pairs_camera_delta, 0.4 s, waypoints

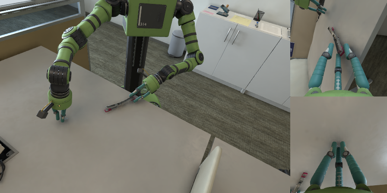R -361 91 740, -28 72 63, -93 -5 -36, 12. L -62 2 890, -80 58 -17, -38 -28 88, 32. Camera 647, 13 -72 -69

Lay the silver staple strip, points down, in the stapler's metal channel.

R: position x=+74 y=-53 z=-4 rotation rx=-5.2 ry=-9.7 rz=-3.5 grip=-3 | L: position x=+0 y=+0 z=+0
